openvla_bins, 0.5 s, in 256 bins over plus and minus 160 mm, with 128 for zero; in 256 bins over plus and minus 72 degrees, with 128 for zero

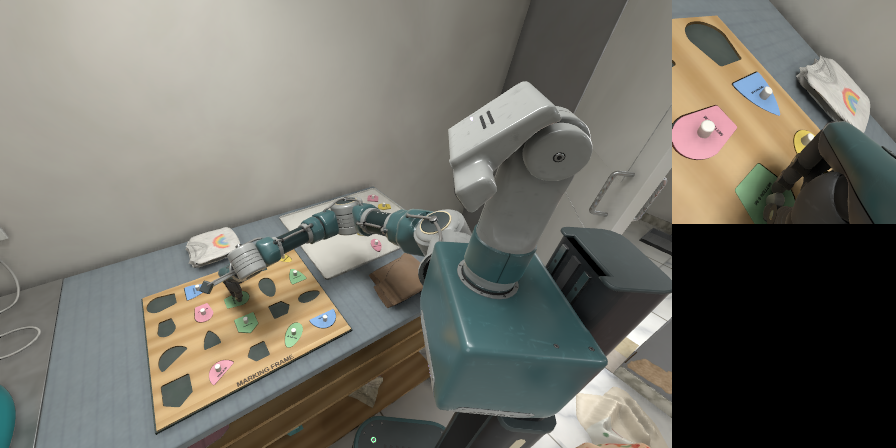R -297 208 892, 0 80 60, -71 -42 57, 5, tips 15 29 125, 16 52 126, 7 45 65, -10 42 57, -21 41 52. Base. Camera 735, 2 -80 -60

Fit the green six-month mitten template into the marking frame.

128 128 128 128 128 128 46 128 121 127 126 140 128 128 127 132 128 126 131 128 128 130 128 128 128
